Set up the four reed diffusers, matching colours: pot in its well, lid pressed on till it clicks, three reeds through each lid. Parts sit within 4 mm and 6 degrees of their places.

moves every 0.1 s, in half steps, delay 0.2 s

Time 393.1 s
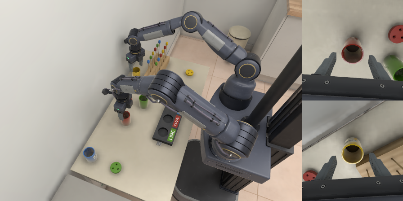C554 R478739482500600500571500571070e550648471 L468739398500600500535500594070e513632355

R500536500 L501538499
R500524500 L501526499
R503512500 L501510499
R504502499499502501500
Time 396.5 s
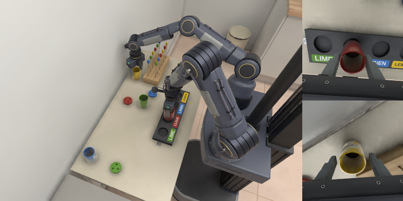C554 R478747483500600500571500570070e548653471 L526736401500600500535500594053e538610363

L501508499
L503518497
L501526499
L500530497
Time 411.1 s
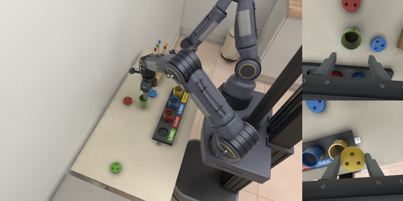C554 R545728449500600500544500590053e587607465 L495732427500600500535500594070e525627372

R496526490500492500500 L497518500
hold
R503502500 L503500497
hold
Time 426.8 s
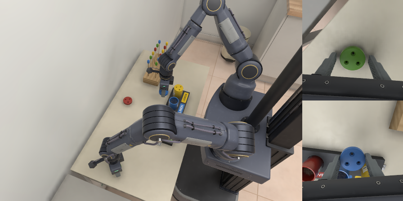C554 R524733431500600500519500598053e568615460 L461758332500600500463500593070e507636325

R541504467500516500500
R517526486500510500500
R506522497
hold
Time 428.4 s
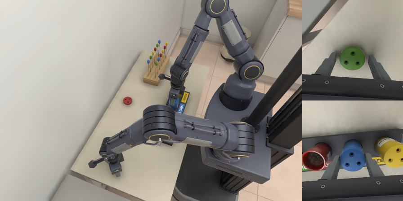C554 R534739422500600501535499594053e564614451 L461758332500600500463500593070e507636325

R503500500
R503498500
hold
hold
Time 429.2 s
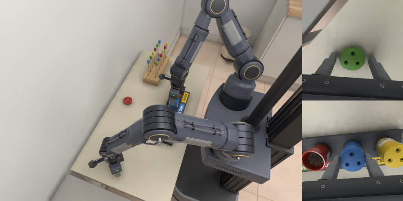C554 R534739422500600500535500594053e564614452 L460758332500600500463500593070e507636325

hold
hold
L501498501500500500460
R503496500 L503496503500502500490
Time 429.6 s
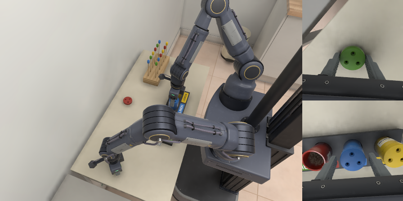C554 R534739422500600500535500594070e564614452 L461758332500600500463500593053e507636325

R503482500 L508482506500504500490
R499468501 L518466513500508500490
R479466506 L541456532501516501500
R454472510 L562454552500522500500
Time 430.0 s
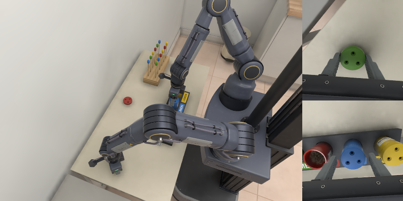C554 R534736422500600500535500594070e567613453 L462755334500600500466500594053e509633325

R430490513 L574458559500526500500
R415508517 L577462562500526500500
R409520517e449550510 L580464565500526500500
R410522515e447554508 L579464563499528499500
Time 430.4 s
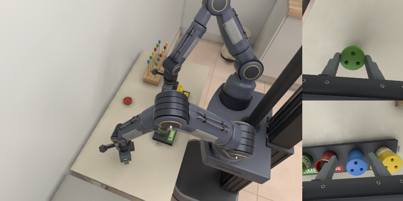C554 R520733424500600500535500594070e563617455 L477746346500600500484499599053e517621330

R409524517e449558504 L581464564499528499500e539462521
R409524517 L580464562500526500500
R409524517 L581464564501528499500
R409522517500498503500 L579464563501528499500
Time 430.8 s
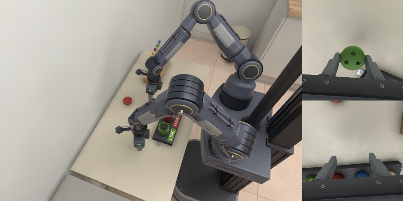C554 R500738428501600500535500594070e552629456 L493738359499600500504500600053e526612335

R408524515 L580464562500526500500
R410524515 L580466562500526500500
R415528514 L573476558499524499500
R423532514 L562488549499520499500
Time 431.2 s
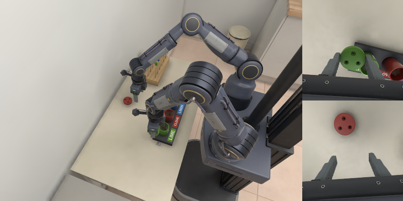C554 R480744432500600500535500594070e543643453 L510731373499600500524500597053e536605340

R450532508 L539508530501514499500
R477528502 L518522513
R492518500 L506518503500502500500
hold
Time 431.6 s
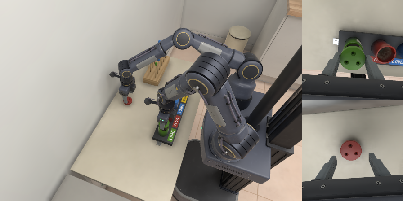C554 R468751434500600500535500594070e537656449 L519732380500600500534500594053e537605345

hold
hold
R503498500
hold
L501500499
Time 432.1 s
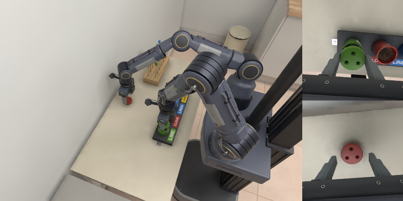C554 R468752434500600500535500594070e536657449 L519733380500600500535500594053e537606346

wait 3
R501510499 L503508497
R499522499 L503520497
R499528499 L501526499
R499526499 L503526500
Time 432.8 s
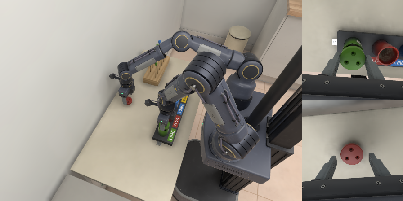C554 R468754434500600500535500594070e536659448 L519735380500600500535500594053e536607348

R501516499 L503526500
L503524500
L501524499
R500500500
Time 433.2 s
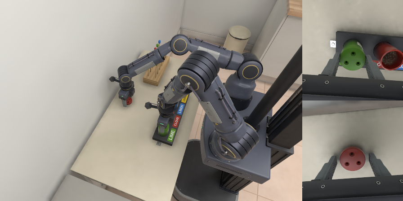C554 R467758433500600500534500594070e535662448 L519739380500600500534500594053e534609351

L501514499
L501502499
L501500499
hold
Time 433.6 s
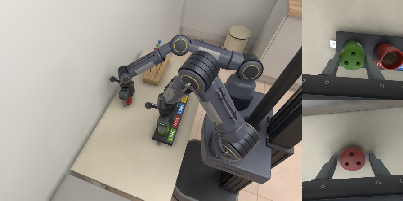C554 R467758433500600500535500594070e535662448 L519739380500600500535500594053e534609351

hold
hold
R503498500500500500460 L501500499500500500517
R503498500500500500460
R500498500500500500460
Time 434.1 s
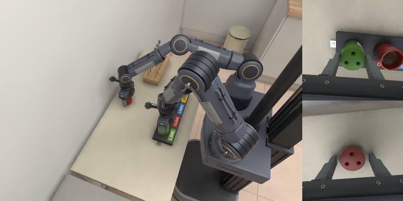C554 R467758433500600500534500594070e535662448 L519739380500600500535500594053e534609351

hold
R501498499500500500460
R504498499500500500460 L503498500
R504496499500500500490 L503494500
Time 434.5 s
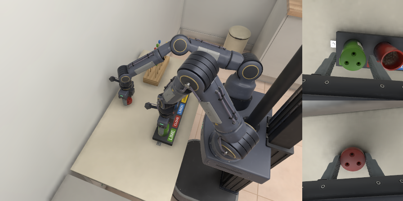C554 R467758433500600500534500594053e535662448 L519739380500600500534500594070e533609351

R510480496500500500490 L503482500
R523462489500500500490e512462513 L500468497
R550452472e522434518 L494456479
R575452460 L486452456
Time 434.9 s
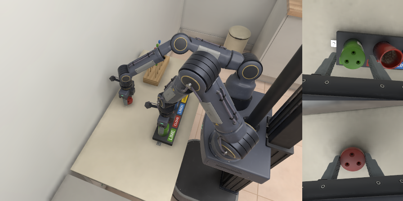C554 R469754432500600500534500594053e536657449 L519736379500600500535500594070e535607348

R588454451 L477460434
R594456451 L472474420
R592460452 L470486416
R591460451500502500500 L469488414
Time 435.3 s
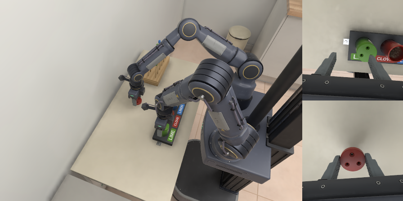C554 R487744423499600500534500594053e544639450 L514728366500600500535500594070e539603333

R592460449e539438489 L470488413
R594460451 L470488413
R592460452 L469490414
R591460451 L467490413
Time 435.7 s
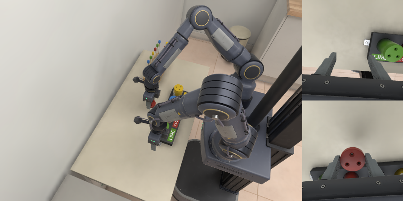C554 R506736412499600500535500594053e553624447 L507725348500600500535500594070e542602321

R585470453 L469492414
R573484461 L473498421
R550504475 L479506440
R523522489 L488512464
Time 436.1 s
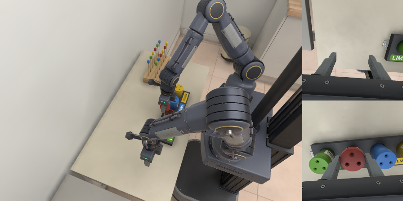C554 R524730402499600500535500594053e561614442 L500724329500600500535500594070e544603313

R509520497 L496510484
R501506501499502499500 L500504497
hold
R501498501500500500500
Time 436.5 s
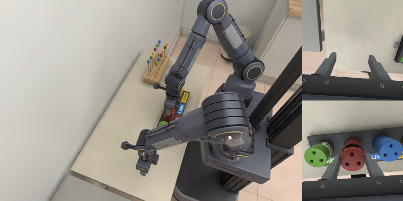C554 R527733401500600500536500593053e559615440 L498726324500600500535500594070e542604312

hold
hold
hold
R503500503 L503496503
hold
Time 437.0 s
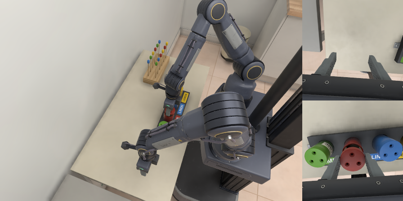C554 R527733401500600500536500593053e559615440 L498726325500600500535500594070e542604312

hold
hold
R501508501
R500518503
R500526503
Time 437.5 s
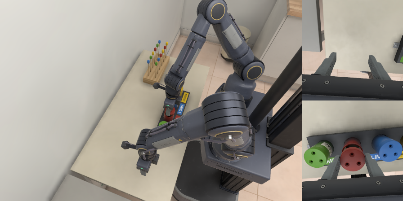C554 R527734401500600500536500593053e559615440 L498726325500600500535500594070e543604312

R501526501
R503526500
R503526500
R503524500e484516498
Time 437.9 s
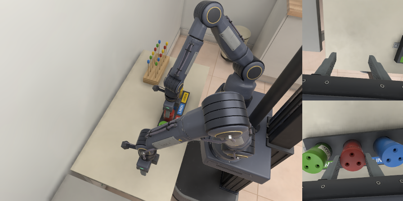C554 R526739401500600500536500593053e556618438 L498726325500600500535500594070e543604312

R501526501
R503514503500502500500
R504502502
R504500502
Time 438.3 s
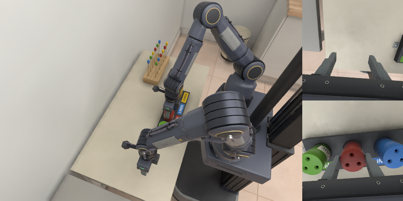C554 R526739401500600500536500593053e556618439 L499726325500600500534500594070e542604312

R503500500500500500500
hold
hold
R503500500500500500518
